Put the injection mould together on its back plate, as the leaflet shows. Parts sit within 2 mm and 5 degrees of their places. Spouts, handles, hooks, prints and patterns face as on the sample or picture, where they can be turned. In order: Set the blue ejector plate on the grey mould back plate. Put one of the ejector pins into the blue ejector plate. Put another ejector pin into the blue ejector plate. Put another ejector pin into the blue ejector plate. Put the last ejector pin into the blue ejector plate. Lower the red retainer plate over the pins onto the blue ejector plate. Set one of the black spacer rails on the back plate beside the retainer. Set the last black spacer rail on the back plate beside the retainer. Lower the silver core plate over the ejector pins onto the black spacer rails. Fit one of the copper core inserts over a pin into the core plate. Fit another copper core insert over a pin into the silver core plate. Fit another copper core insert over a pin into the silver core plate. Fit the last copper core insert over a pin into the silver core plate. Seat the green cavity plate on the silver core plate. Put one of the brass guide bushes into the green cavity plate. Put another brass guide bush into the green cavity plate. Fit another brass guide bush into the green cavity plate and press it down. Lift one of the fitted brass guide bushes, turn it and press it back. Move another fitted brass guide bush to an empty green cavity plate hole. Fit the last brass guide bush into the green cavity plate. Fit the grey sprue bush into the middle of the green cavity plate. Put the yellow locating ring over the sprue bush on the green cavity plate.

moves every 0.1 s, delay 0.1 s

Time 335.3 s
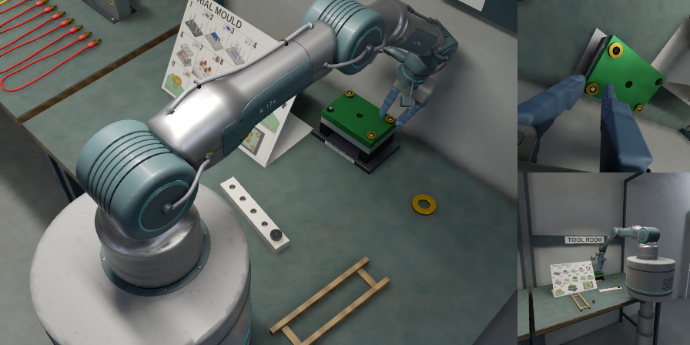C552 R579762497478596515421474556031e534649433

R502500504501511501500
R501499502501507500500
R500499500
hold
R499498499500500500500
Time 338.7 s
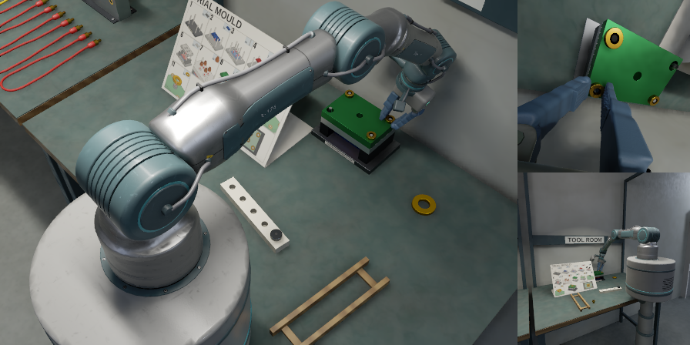C552 R580767499480596518428473564022e534653433

R498494499
R498491499
R499489499
R499491499
R499494499
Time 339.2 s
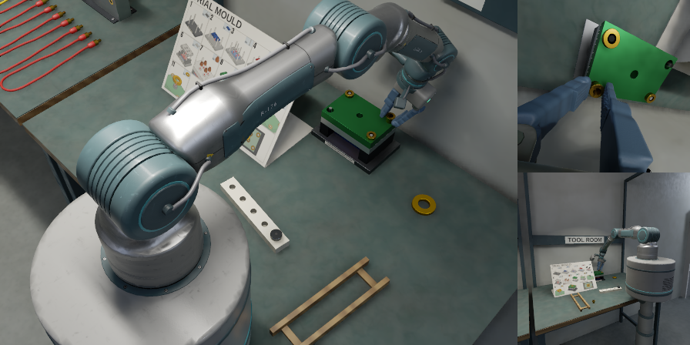C552 R580764499480596518428473564022e534650433

R499495499
hold
hold
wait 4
R499498498
hold
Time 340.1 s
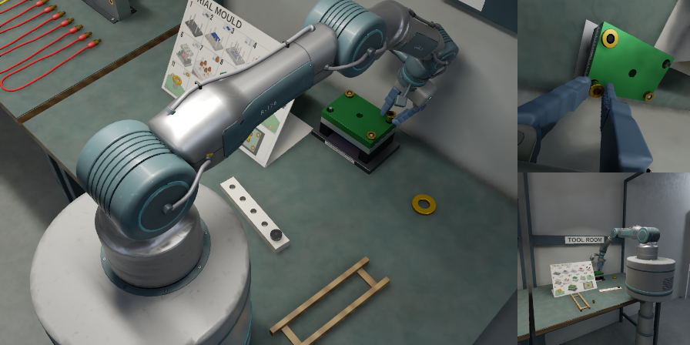C552 R580763499480596518428473564022e534649432

hold
hold
R499496499
R498493499
R497490499500498500500
R493489498500496500500
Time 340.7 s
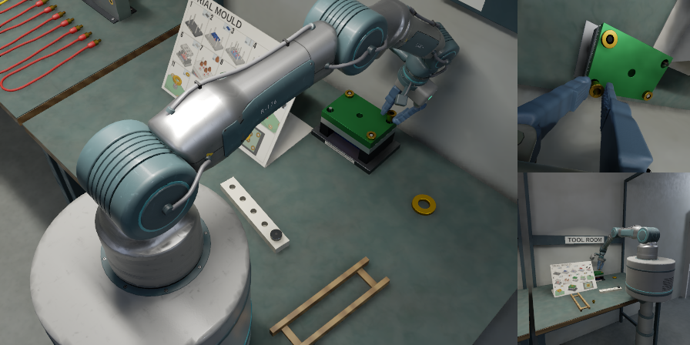C552 R580761499480596518428473564022e534647432

R487490495500491500500
R481491493500486500500
R479494492500482500500
R479496493500481500500
R483498494499480500500
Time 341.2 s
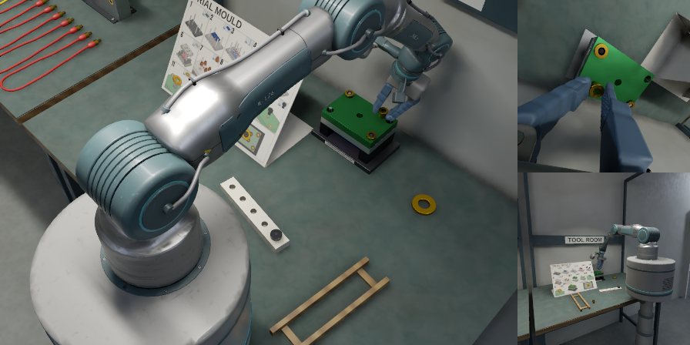C552 R572758496476596513414473544022e531640434

R486498495499480500500
R488499495500480501500
R490499496500481501500
R492499496500481500500
R494500497500481500500
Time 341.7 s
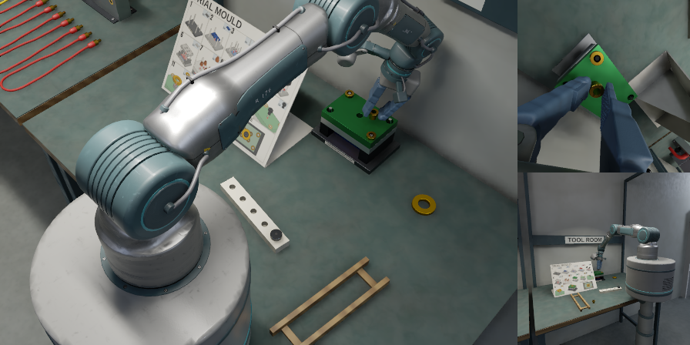C552 R567758494473596503405473513022e529641436

R495500497500480500500
R496500498500480500500
R496499499500480500500
R495499499500481500500
R495499499499481500500
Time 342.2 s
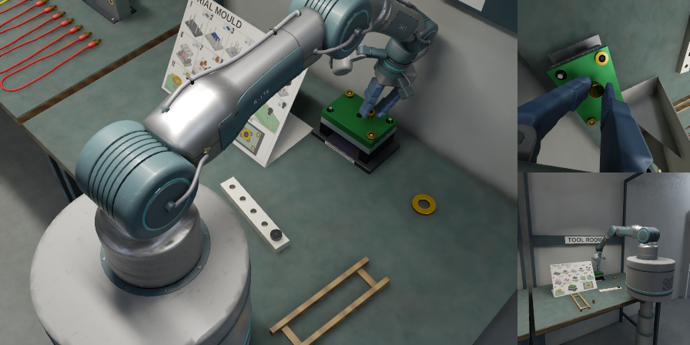C552 R565759494473596494406472479022e528645438

R496498499500480499500
R495498499500480499500
R495497500500480500500
R494497501500481500500
R493498500500481500500
